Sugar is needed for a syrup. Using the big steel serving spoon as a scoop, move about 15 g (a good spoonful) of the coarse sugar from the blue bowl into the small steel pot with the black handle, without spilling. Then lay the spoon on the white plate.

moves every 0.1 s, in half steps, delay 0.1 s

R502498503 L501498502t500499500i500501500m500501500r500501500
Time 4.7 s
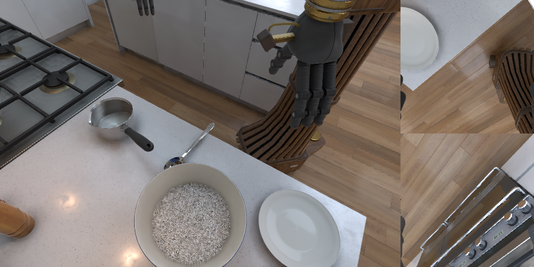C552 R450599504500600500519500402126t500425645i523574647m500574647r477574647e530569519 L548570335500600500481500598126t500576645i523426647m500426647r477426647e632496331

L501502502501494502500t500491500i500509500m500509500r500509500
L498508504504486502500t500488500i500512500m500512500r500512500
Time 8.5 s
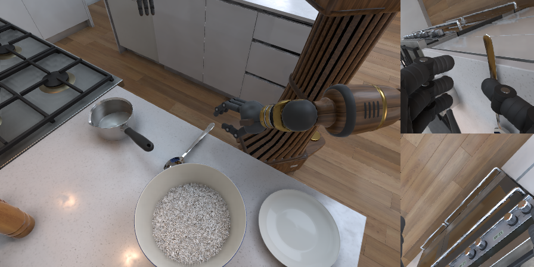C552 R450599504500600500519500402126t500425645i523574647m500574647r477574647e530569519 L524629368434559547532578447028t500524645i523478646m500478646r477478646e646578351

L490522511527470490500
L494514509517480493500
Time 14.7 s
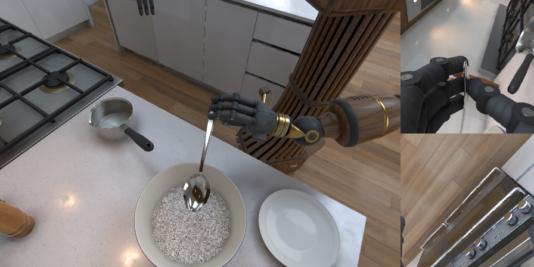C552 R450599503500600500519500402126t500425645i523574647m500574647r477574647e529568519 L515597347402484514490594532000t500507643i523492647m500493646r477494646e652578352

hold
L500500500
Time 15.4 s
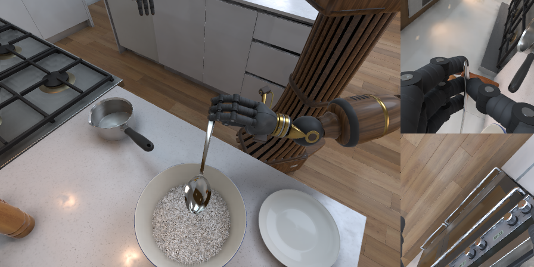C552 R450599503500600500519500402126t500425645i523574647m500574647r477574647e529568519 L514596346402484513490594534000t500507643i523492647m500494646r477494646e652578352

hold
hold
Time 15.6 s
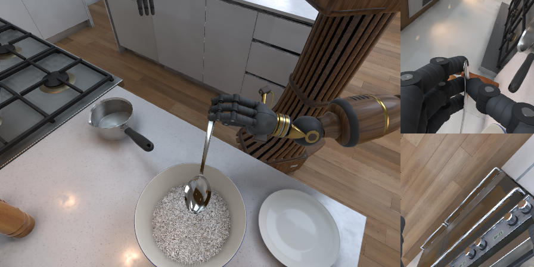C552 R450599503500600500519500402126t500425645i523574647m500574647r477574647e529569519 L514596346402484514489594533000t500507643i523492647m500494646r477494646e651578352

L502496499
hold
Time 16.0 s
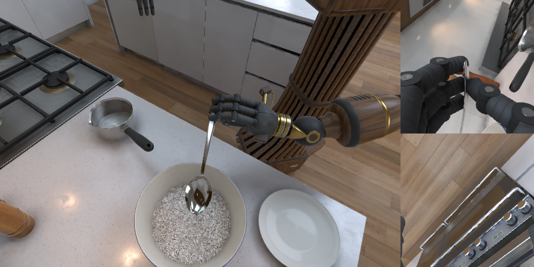C552 R450599503500600500519500402126t500425645i523574647m500574647r477574647e530569519 L515596346402484513489594533000t500507643i523492647m500494646r477494646e652577352

L496498501506500498500
L498494497515502497500
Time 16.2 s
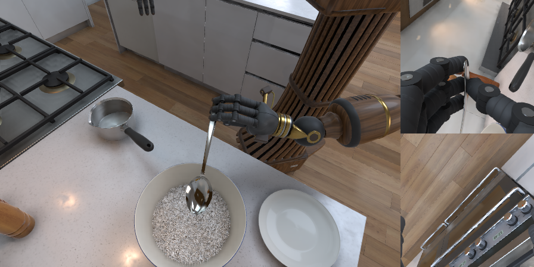C552 R450599503500600500519500402126t500425645i523574647m500574647r477574647e529569519 L515596346402484513490593535000t500507643i523492647m500494646r477494646e652578352

L499492491523502495500
L497494485527502494500t500475485i500523488
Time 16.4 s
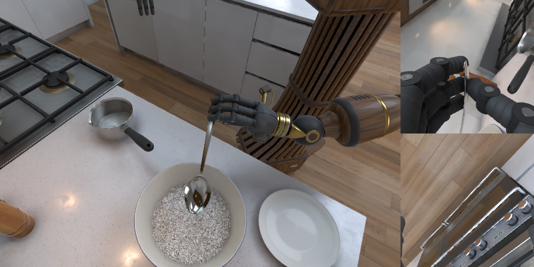C552 R450599504500600500519500402126t500425645i523574647m500574647r477574647e529569519 L514596345402485513492591542000t500507643i523492647m500494646r477494646e652576351

L497494481533504495500
L497498478530504495500
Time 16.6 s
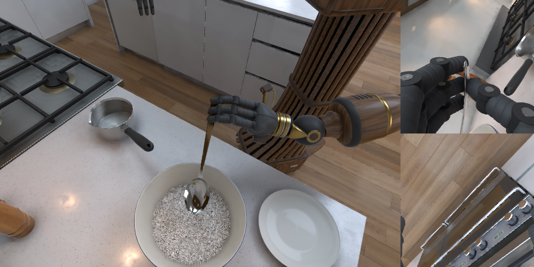C552 R450599504500600500519500402126t500425645i523574647m500574647r477574647e529569519 L514595344402486512494585552000t500507643i523492647m500494646r477494646e651576350

L498506479524502496500
L496516483518500498500
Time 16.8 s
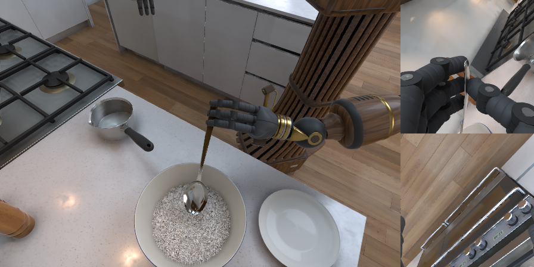C552 R450599504500600500519500402126t500425645i523574647m500574647r477574647e529569519 L513595341402486512497579561000t500507643i523492647m500494646r477494646e650575350

L496526486511500498500
L497530488
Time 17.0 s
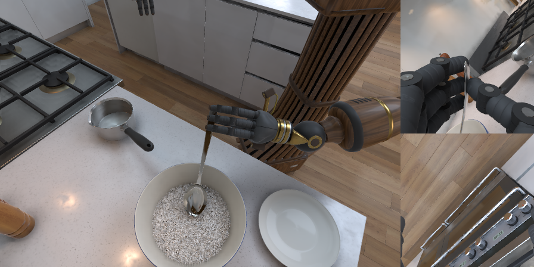C552 R450599504500600500519500402126t500425645i523574647m500574647r477574647e529569519 L513598339402486511497575566000t500507643i523492647m500494646r477494646e649578352

L498530489
L498530489496500501500
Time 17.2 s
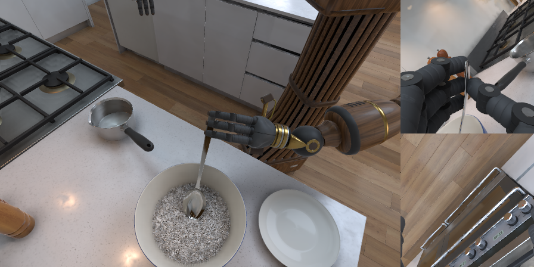C552 R450599504500600500519500402126t500425645i523574647m500574647r477574647e529569519 L512601338402486511497575567000t500507643i523493647m500494646r477493647e647581354

L499530491489500502500i500521488r500519490
L498528489488500503500
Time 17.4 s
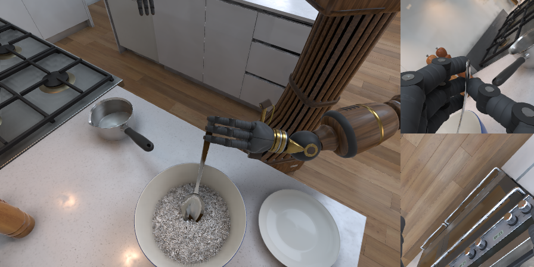C552 R450599504500600500519500402126t500425645i523574647m500574647r477574647e529569519 L512604337402486512497576565000t500507643i523493646m500494646r477493647e646583356

L498526489487500502500
L497524488487500502500
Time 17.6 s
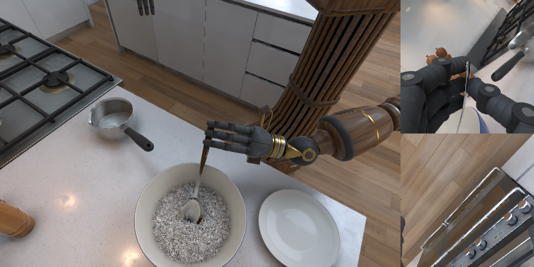C552 R450599504500600500519500402126t500425645i523574647m500574647r477574647e529569519 L512608336402485513496579561000t500507643i523493646m500494646r477493647e644585357

L497522485489500502500
L496520483489500502500
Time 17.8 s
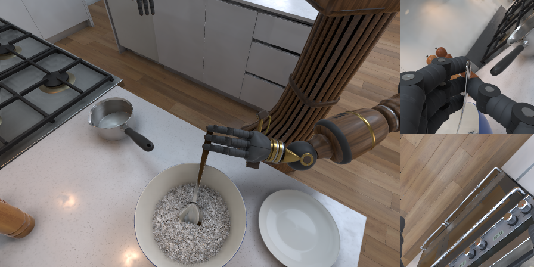C552 R450599503500600500519500402126t500425645i523574647m500574647r477574647e529569519 L512610334402485513495582557000t500507643i523493646m500494646r477493647e641587358

L498516482488500503500
L498512482488500503500
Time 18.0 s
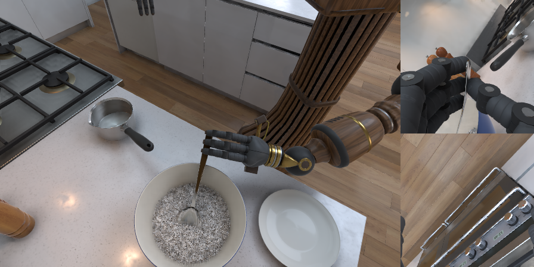C552 R450599504500600500519500402126t500425645i523574647m500574647r477574647e530569519 L511612333402485514495584553000t500507643i523493646m500494646r477493647e639588359

R500500500 L496508483489500502500
R499500498 L496502483489500502500
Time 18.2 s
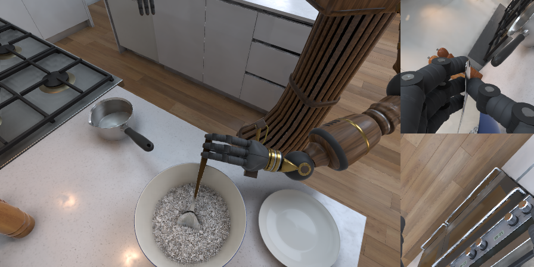C552 R450599504500600500519500402126t500425645i523574647m500574647r477574647e530568519 L511614331402484515494587549000t500507643i523493646m500494646r477493647e636588359

L496494483491498504500
L498486489494498502500
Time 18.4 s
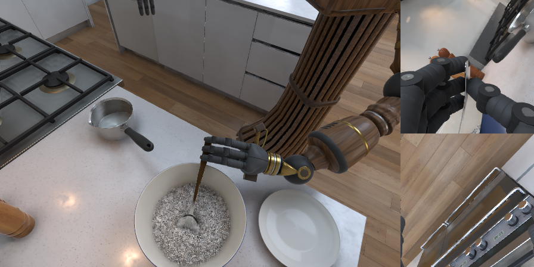C552 R450599504500600500519500402126t500425645i523574647m500574647r477574647e530568519 L510614329402484515493588546000t500507643i523492647m500494646r477494646e635588359

L499476496496500501500
R501498502 L501472502494500502500
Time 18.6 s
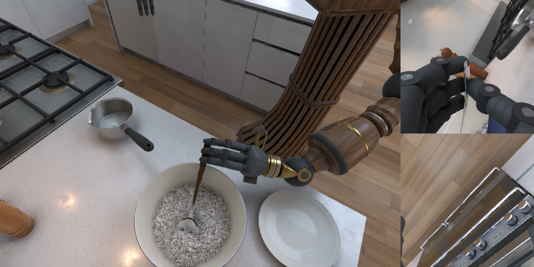C552 R450599503500600500519500402126t500425645i523574647m500574647r477574647e530568519 L510612328402484515492589545000t500507643i523492647m500494646r477494646e636587357

R501498502 L502476506491500501500i500524487
L503488512485500503500
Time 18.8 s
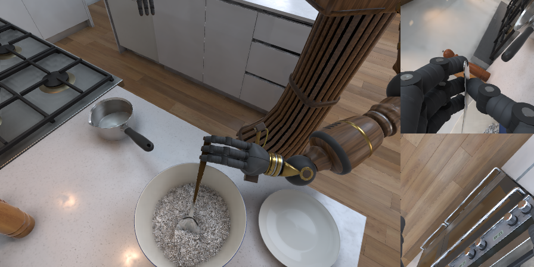C552 R450599503500600500519500402126t500425645i523574647m500574647r477574647e529568519 L510609328403484515492590543000t500507643i523492647m500494646r477495646e637586356

L505504518477500508500
L506518520471500510500
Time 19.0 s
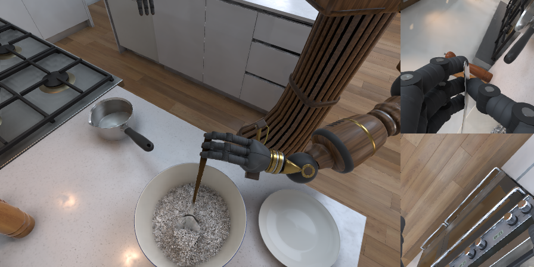C552 R450599504500600500519500402126t500425645i523574647m500574647r477574647e529568519 L510609330403484517491593537000t500507643i523492647m500494646r477495646e638586357

L506522520468500509500
L505522518467502508500
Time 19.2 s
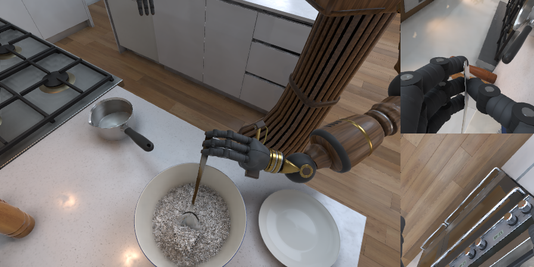C552 R450599504500600500519500402126t500425645i523574647m500574647r477574647e529568519 L511611332403482519487596526000t500507643i523492647m500494646r477495646e637588359

L504524517467502508500
L503524515467500508500
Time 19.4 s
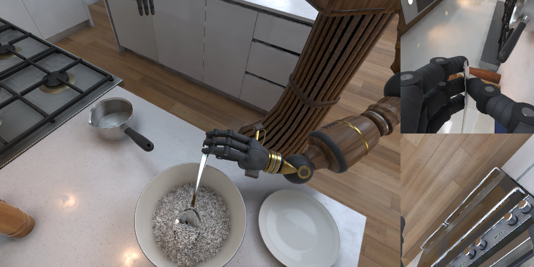C552 R450599504500600500519500402126t500425645i523574647m500574647r477574647e529568519 L512614334404482521485598514000t500507643i523492647m500494646r477495646e635589360

L504520514469500508500t500475486
L504516509474500508500
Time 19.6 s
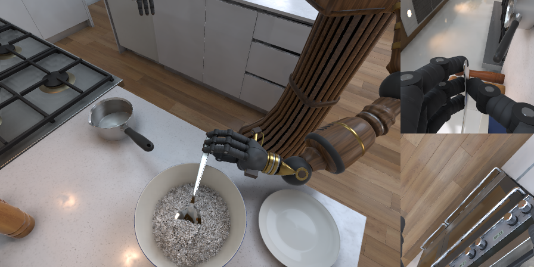C552 R450599504500600500519500402126t500425645i523574647m500574647r477574647e529569519 L512617335405482523482598502000t500507643i523492647m500494646r477495646e634591361

L502510506481500503500
L502506503488500500500
